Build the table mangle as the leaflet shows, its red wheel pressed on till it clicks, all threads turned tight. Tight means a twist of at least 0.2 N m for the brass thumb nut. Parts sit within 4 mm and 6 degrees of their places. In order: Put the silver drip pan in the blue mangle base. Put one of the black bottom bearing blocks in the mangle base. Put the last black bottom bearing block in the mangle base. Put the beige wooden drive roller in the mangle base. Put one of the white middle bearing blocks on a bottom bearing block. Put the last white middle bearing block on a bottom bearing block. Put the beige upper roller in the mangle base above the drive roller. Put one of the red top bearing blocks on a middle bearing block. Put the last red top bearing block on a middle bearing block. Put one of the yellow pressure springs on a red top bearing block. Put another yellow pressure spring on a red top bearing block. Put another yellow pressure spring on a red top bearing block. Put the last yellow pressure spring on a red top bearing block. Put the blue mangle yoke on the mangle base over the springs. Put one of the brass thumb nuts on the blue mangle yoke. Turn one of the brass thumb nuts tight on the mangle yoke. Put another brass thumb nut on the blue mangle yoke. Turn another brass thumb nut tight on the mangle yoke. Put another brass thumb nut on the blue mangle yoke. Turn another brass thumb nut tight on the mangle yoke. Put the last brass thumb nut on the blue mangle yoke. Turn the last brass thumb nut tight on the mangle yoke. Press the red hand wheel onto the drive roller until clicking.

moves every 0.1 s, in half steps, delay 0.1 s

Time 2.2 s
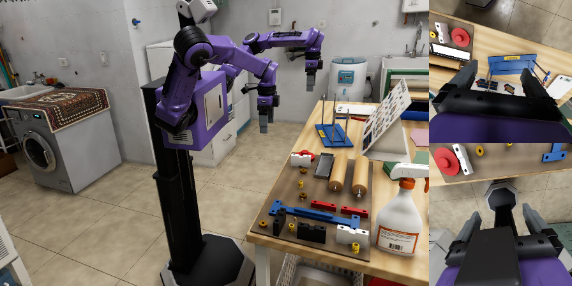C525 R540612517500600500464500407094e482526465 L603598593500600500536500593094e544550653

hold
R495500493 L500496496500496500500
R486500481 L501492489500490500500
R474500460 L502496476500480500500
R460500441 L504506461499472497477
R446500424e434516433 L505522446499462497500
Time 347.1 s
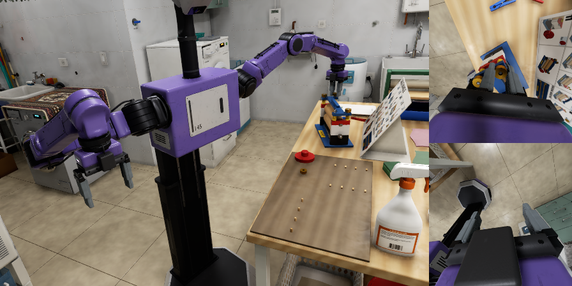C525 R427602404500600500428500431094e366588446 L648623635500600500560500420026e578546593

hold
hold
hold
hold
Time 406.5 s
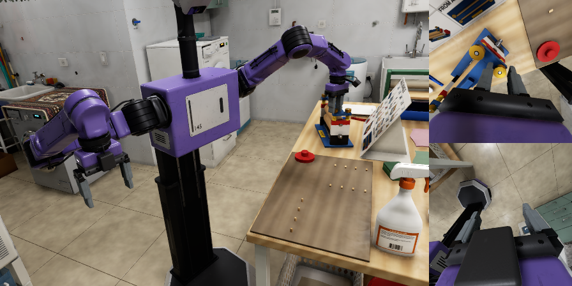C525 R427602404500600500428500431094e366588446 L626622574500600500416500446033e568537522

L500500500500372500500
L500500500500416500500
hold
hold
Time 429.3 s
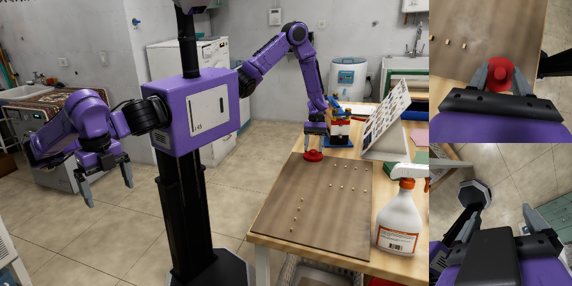C525 R427602404500600500428500431094e366588446 L594657545477579442407500536050e578535576

L500502500
L500502500502500501468
hold
hold
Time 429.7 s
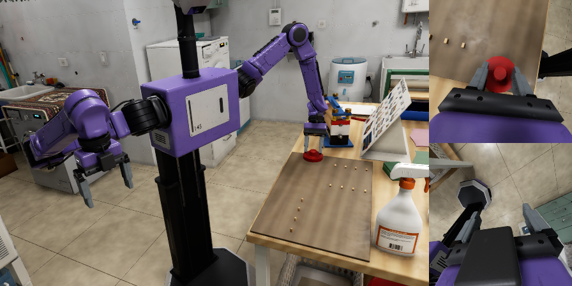C525 R427602404500600500428500431094e366588446 L594658545478579443407500536043e578536576

hold
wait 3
L502486501503500499500
L503474502506498497500
L508462502516498495500
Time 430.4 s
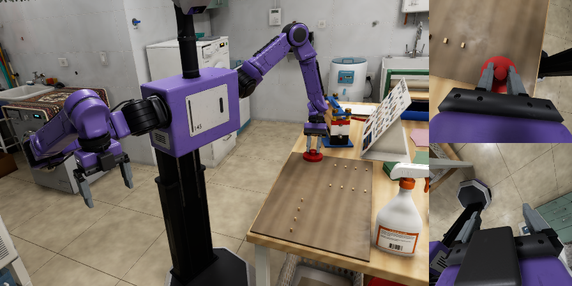C525 R427602404500600500428500431094e366588446 L594658545477579443407499536031e578535575

L511456504527498492500
L520450504535498490500
L527446508543498489500
L534444510545498489500
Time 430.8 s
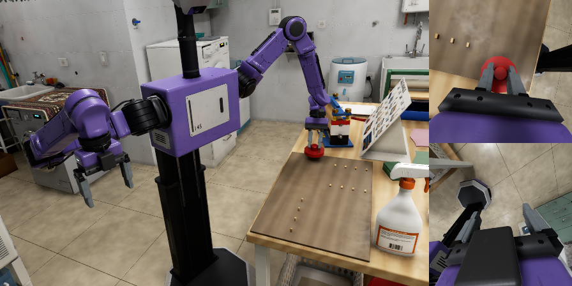C525 R427602404500600500428500431094e366588446 L596651546481586453406499535031e573527567

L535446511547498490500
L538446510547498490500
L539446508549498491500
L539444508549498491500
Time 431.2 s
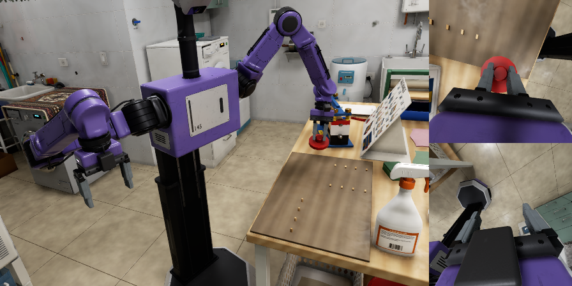C525 R427602404500600500428500431094e366588446 L602643548487596476406495533031e564520549

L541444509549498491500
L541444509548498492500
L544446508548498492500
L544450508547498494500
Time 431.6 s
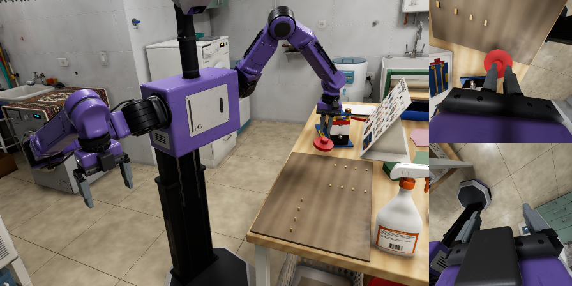C525 R427602403500600500428500431094e366588446 L608634549492600502405491530018e555521530

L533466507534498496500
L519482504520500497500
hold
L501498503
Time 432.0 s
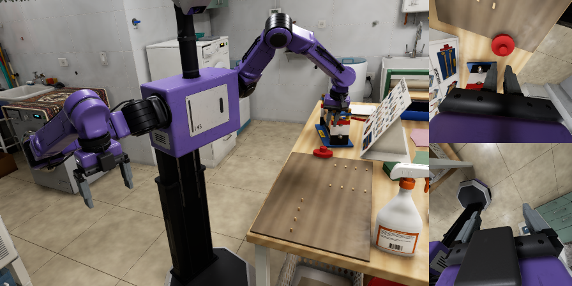C525 R427602403500600500428500431094e366588446 L614628550494597522404488527018e551526519

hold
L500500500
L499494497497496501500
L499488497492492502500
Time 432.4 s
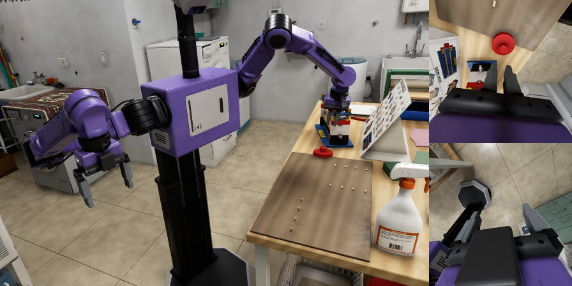C525 R427602404500600500428500431094e366588446 L614627551494597523404488527018e551526518

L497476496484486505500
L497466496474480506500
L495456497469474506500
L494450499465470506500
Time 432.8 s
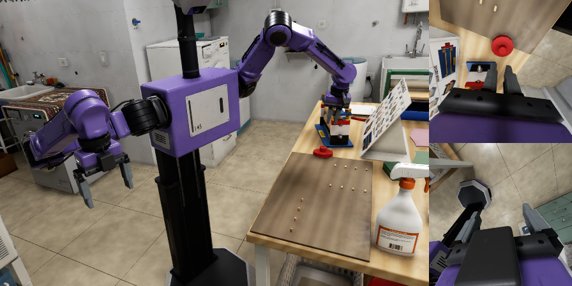C525 R427602403500600500428500431094e366588446 L613624550491598516403488522018e551523522

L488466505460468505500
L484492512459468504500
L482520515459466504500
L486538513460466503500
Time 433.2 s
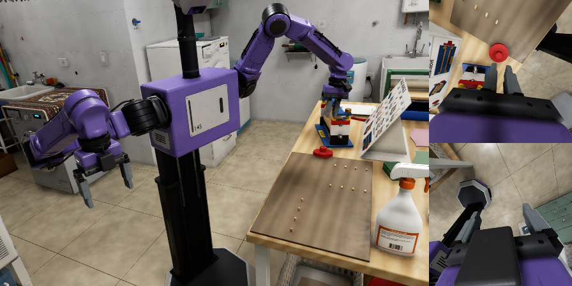C525 R426602403500600500428500431094e366588446 L612619550488599494401489508018e552517534

L491548509459466500500
L493552505460466498500
L494554503461466496500e536508587
L495552504460466494532e540516573
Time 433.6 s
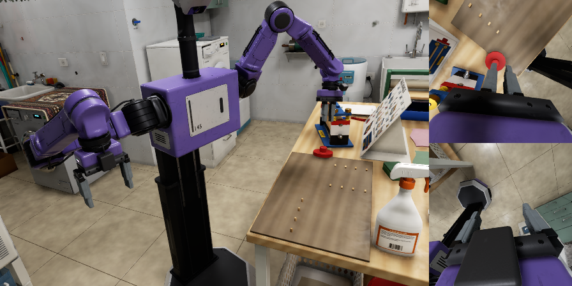C525 R427602404500600500428500431094e366588446 L610625552491595470401488492018e557516548

L496552503461468492500e543524558
L498552503462466490500e543528558
L501552503462466490500e546534562
L501552503463466488500e547540560
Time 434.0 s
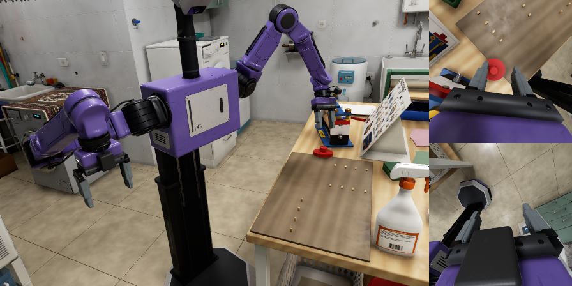C525 R427602404500600500428500431094e366588446 L609634552501586449403488477050e564519559

L502550501467470489500e546544549
L503550504474476490500e544546545
L502548501483484493500e536542538
L502544501491492495500e529536530
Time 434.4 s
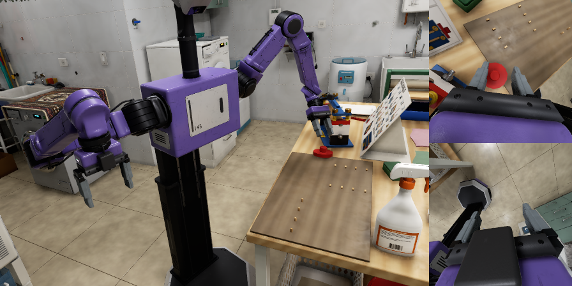C525 R427602404500600500428500431094e366588446 L609642552516575435408488463050e571525567

L500534500
L499522502
hold
hold
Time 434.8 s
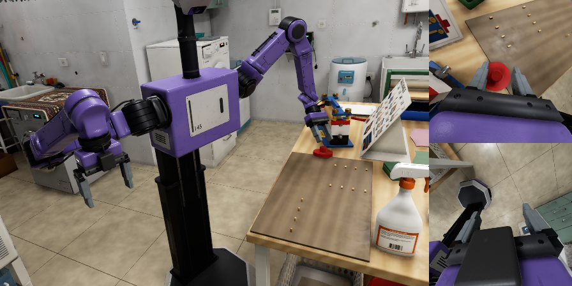C525 R427602404500600500428500431094e366588446 L610648553520572433409488461050e575530571

hold
L502518501
L503534502503500499500
L503550502
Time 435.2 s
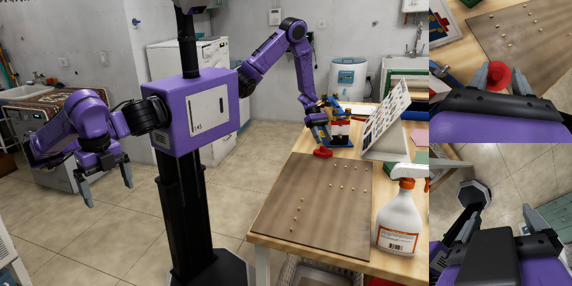C525 R426602404500600500428500431094e366588446 L610649553520572433409488460050e575531572

L500552500
L497544501
L496532500
hold
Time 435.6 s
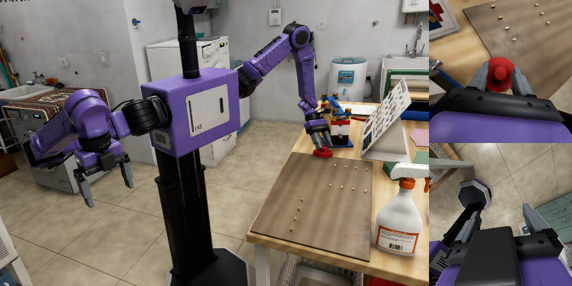C525 R427602404500600500428500431094e366588446 L610657553520572434409489461050e579536575

hold
L500502500
L500500500500500500468
hold
